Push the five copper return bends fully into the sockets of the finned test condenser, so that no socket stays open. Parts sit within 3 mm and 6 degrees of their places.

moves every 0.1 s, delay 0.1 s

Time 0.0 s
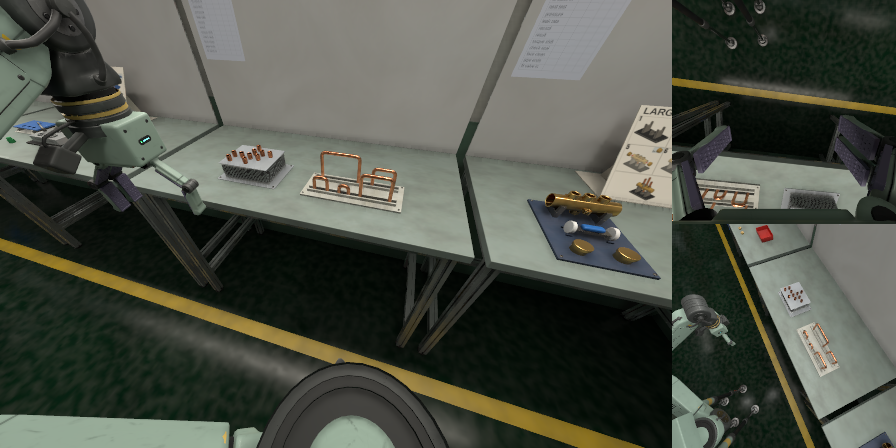C544 R426563322500600500401500516120e420543242

hold
B503502500
B509505501
B519511503
B530517505
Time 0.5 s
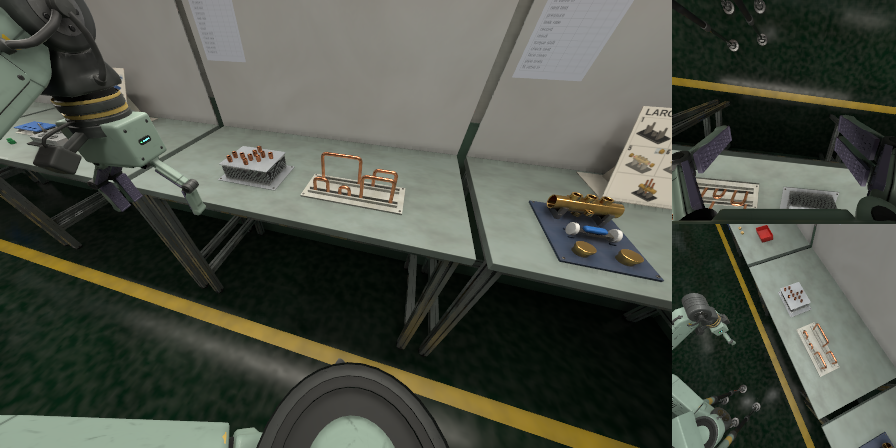C544 R426563322500600500401500516120e420543242

B539522506
B546526506
B551530507
B555532508
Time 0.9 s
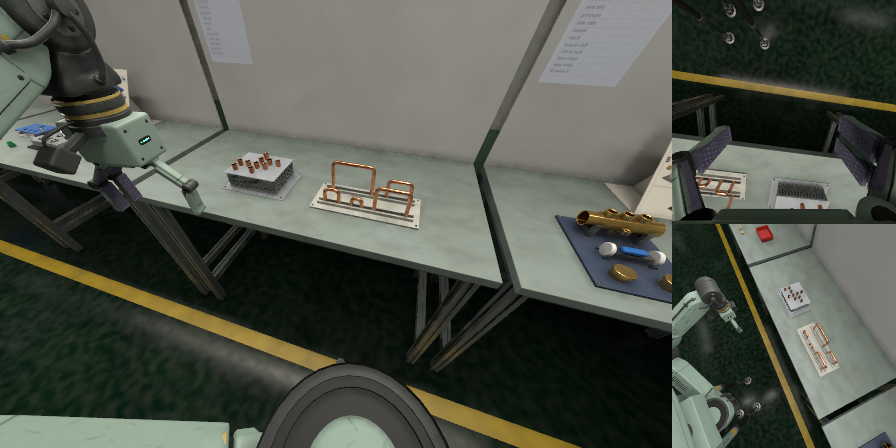C544 R426563322500600500401500516120e420543242

B559535509
B560535508
B560535508
B557533508
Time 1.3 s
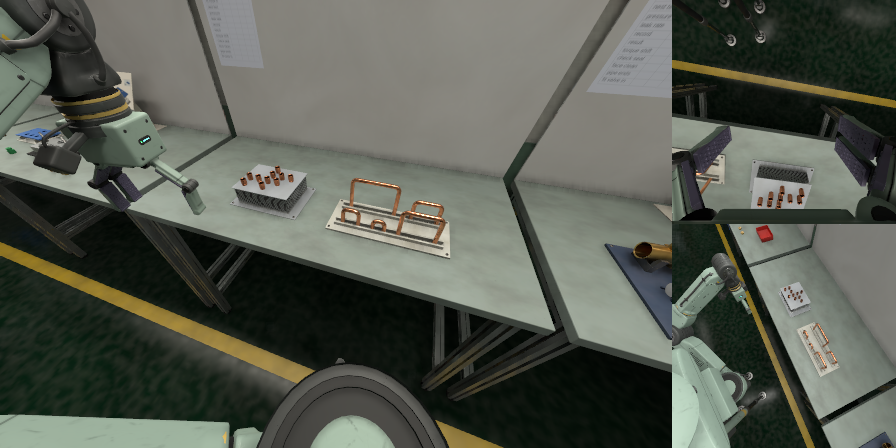C544 R426563322500600500401500516120e420543241

B552530508
B548528507
B541524506
B532519505
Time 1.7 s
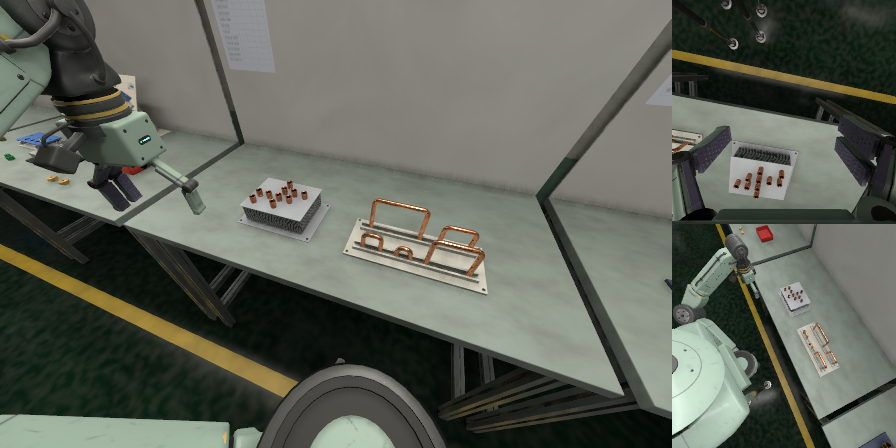C544 R427563322500600500401500516120e420543241

B523513504
B513507502
hold
hold
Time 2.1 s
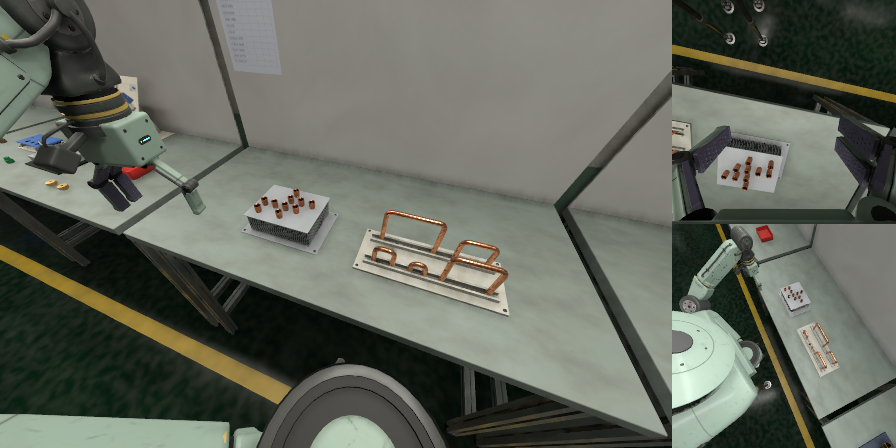C544 R426563322500600500401500516120e420543241

hold
hold
hold
R501500500501500500460
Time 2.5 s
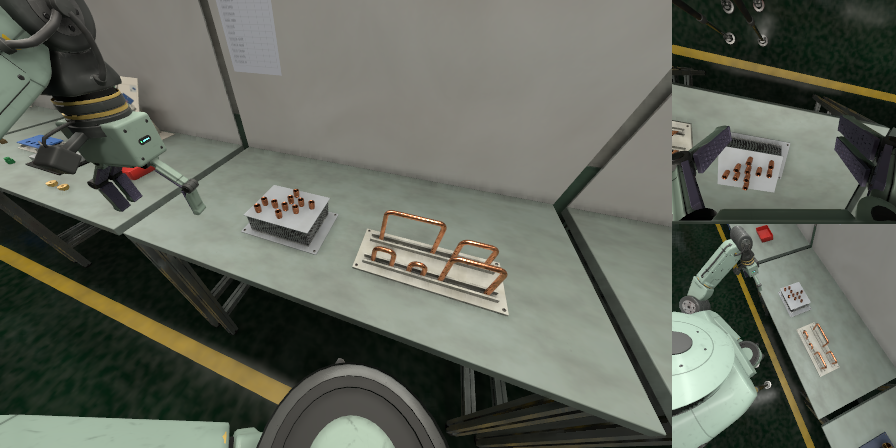C544 R427563322500600500401500516120e420543242

R502500500502501500460
R506501500502503500460
R511503501501505500460
R521504501500508500460
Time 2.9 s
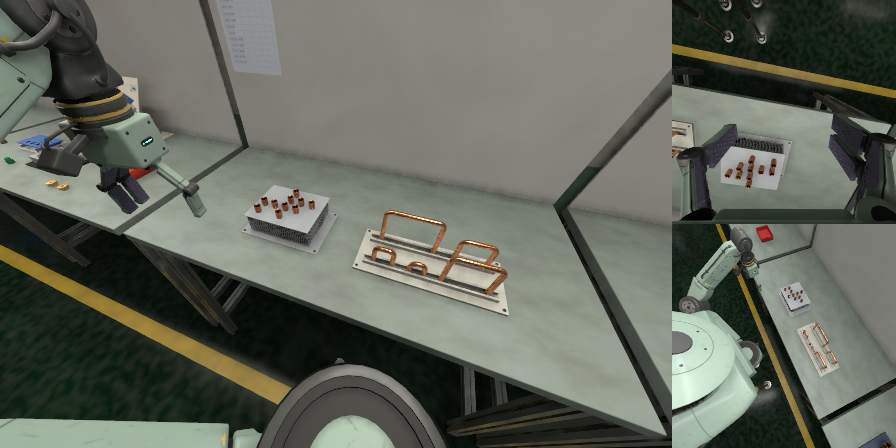C544 R429564322500600502402499520101e419544241

R529505502499512500460e502495502
R537507502499515500460e503492504
R541509502498517500460e502495509
R544509502499518500460
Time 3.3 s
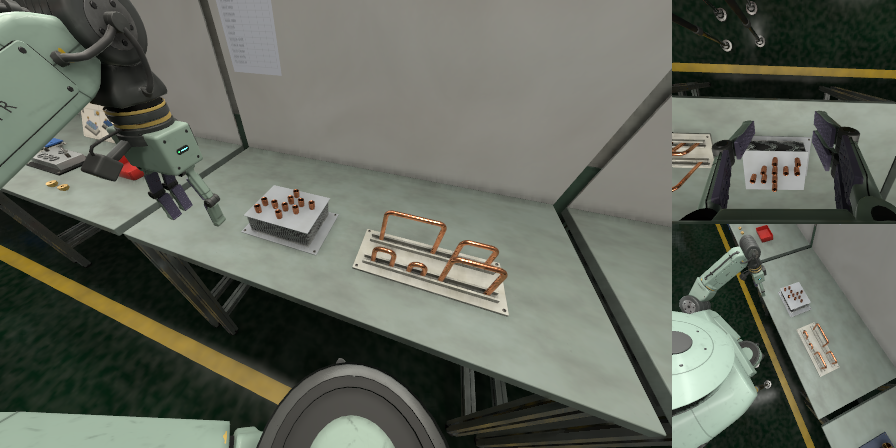C544 R443567323500600501408499539064e420542243

R544509502499518500500
R544509502500518499500e500502519
R545509503500518499500e501500521
R545509503500519499500e502500524
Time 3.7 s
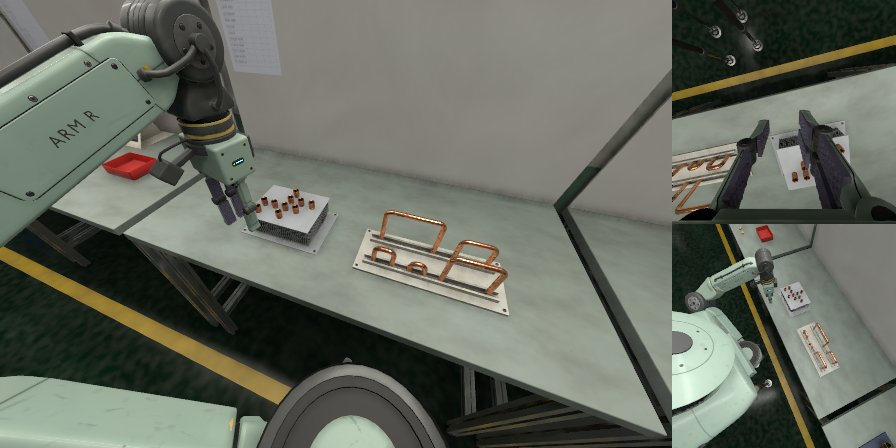C544 R462570324499600500422499562033e420543251

R544509502499519499500e503500526
R544509502500518499500e505500528
R544508503500518500500e506499530
R546509502500519500500e508498533
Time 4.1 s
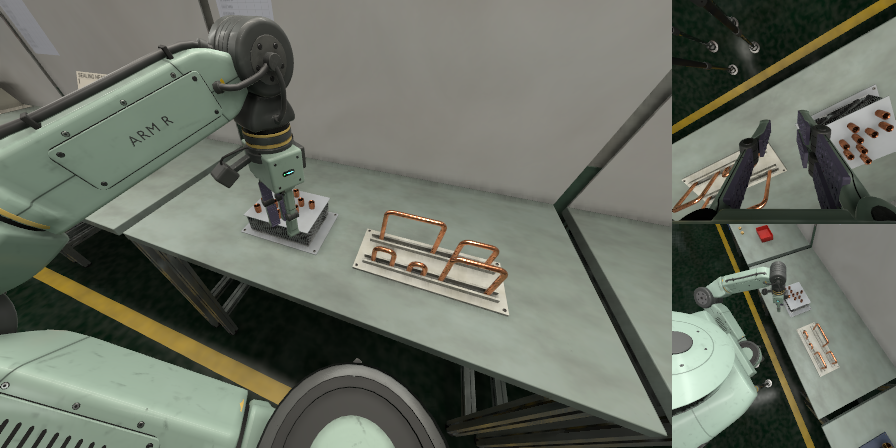C544 R481574325499600500441499581033e422542263

R545509502500518499500e510498533
R545509502500518499500e513497534
R545509503500519499500e515497535
R546509503500519499500e518497536
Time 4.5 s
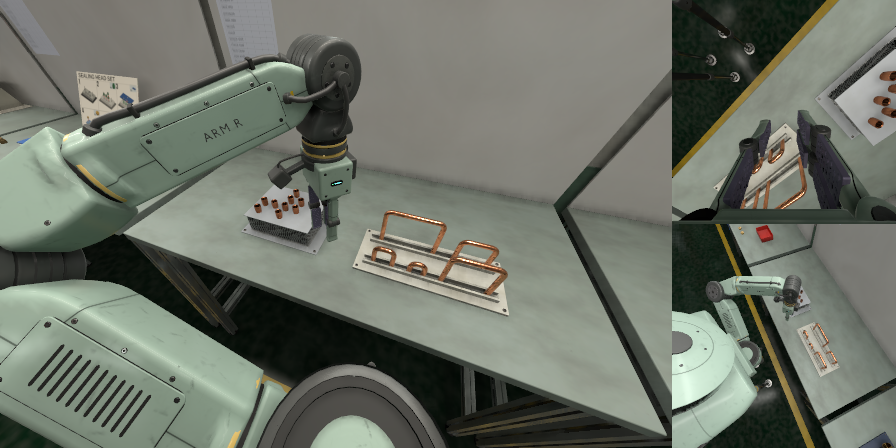C544 R502578326499600500469500595033e428541278

R545509503500518499500e520498536
R545509502500518499500e523498537
R545509502500519499500e525498536
R545509502500519500500e527501538
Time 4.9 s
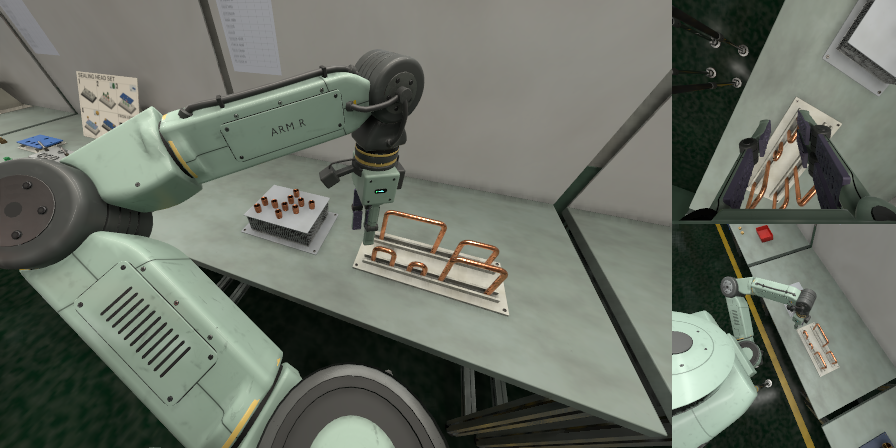C544 R519582326500600499491501600033e437539293

R545509503501519499500e530507540
R545510503501518499500
R543510502500518499500
R540511502500517500500
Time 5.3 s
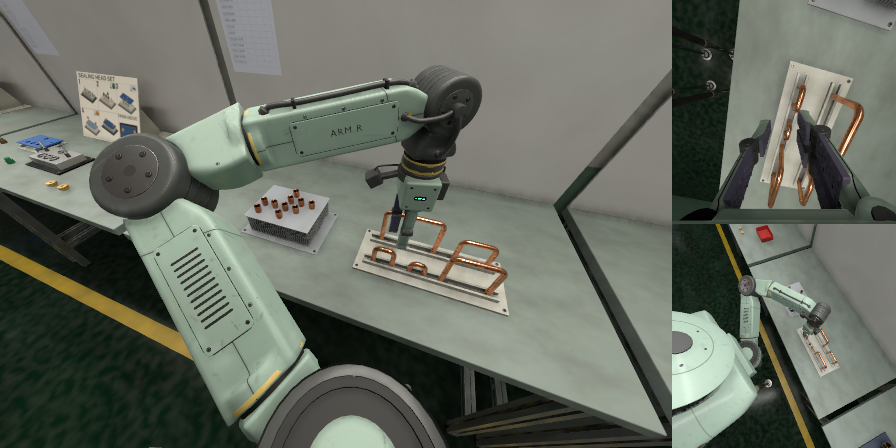C544 R538586327500600500518500598033e451541309

R535513502500514500500e528503522
R527514501500511499500
R518514501501507499500
R510512501501504499500
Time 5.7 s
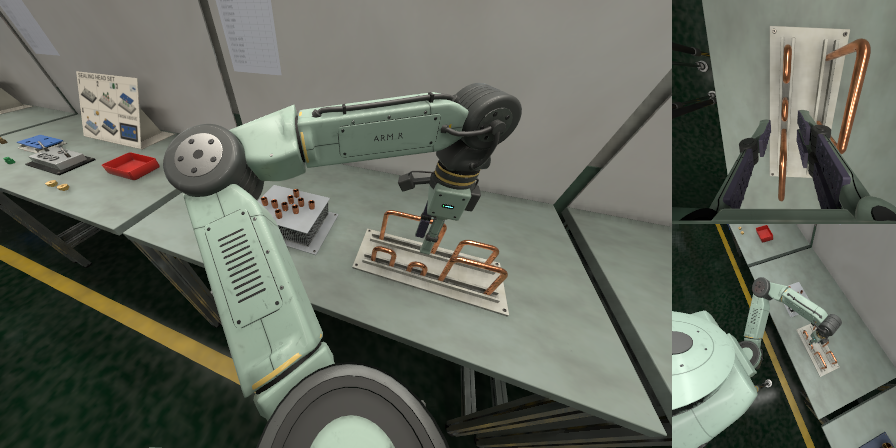C544 R549591328499600500534500594033e461543316

R505509500500502499500
R502506500
hold
hold
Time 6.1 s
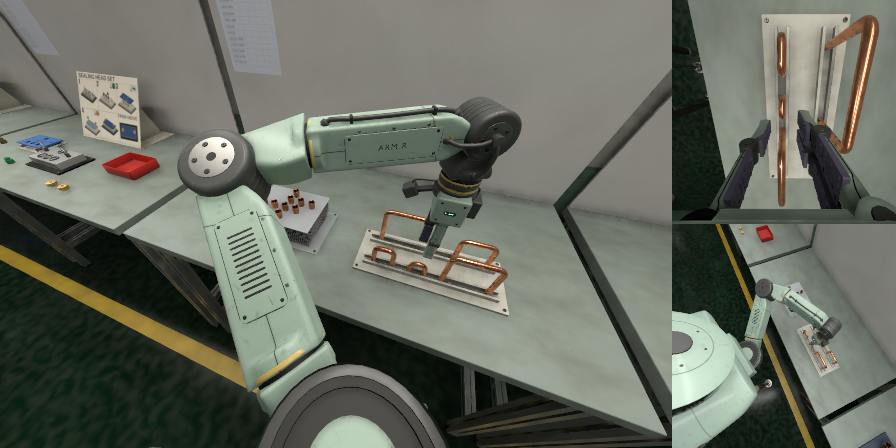C544 R551594328500600500536500593033e462545318

hold
hold
R499502500
R499506500
R497513500
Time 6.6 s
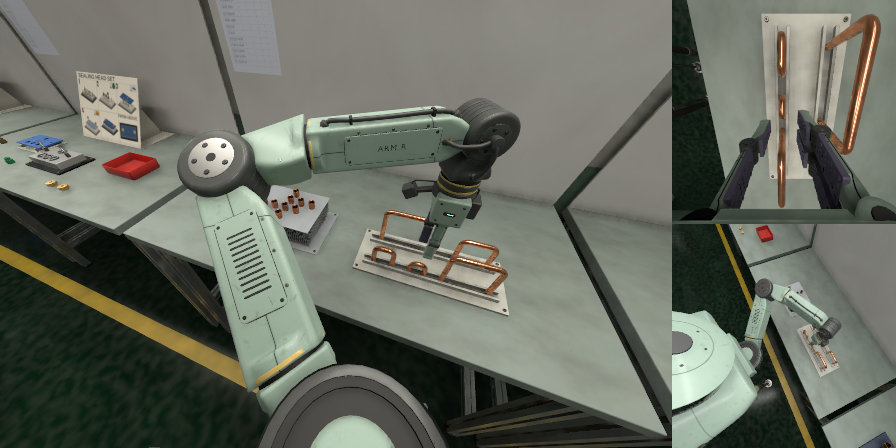C544 R551595328500600500536500593033e461545318

R496520499500501501500e496505500
R496524499
R498525500
R499522500
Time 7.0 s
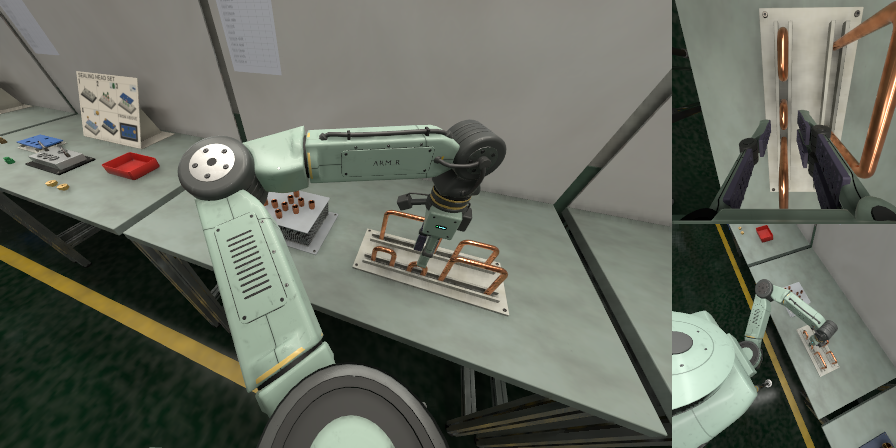C544 R549604328499600500537501593033e460549319

R500518500
R500513500
R500507500
hold
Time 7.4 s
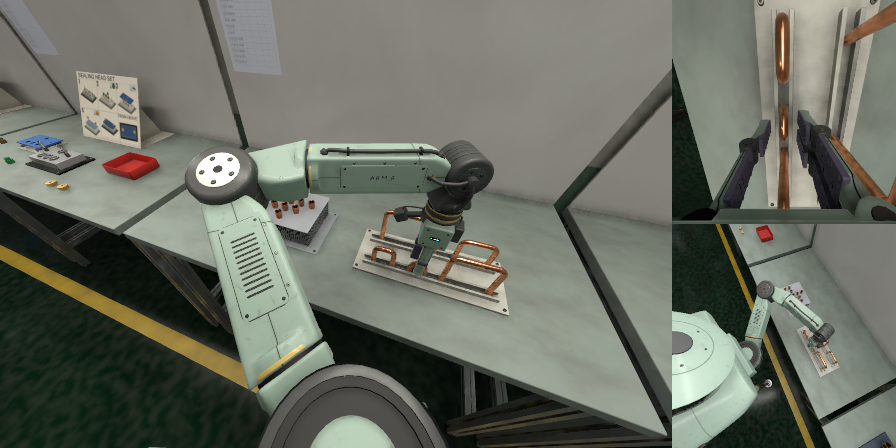C544 R549610328499600500537501593033e460552319

hold
R500500500501500500467
hold
hold
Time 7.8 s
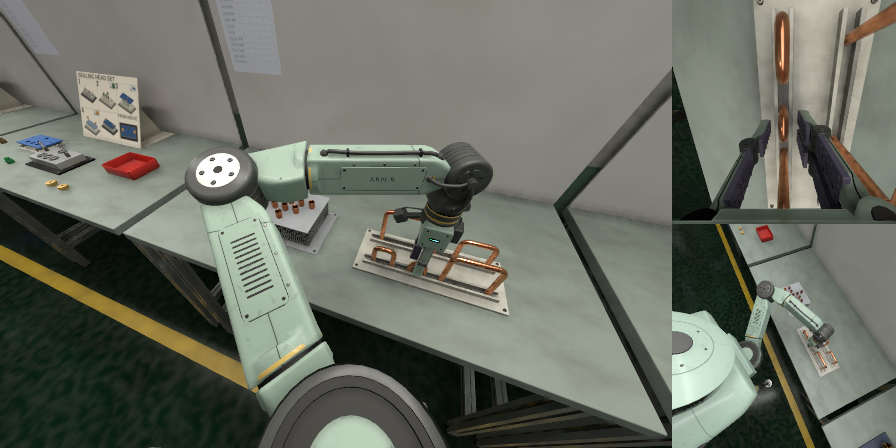C544 R549610328499600501537500593027e459552319

hold
hold
hold
hold
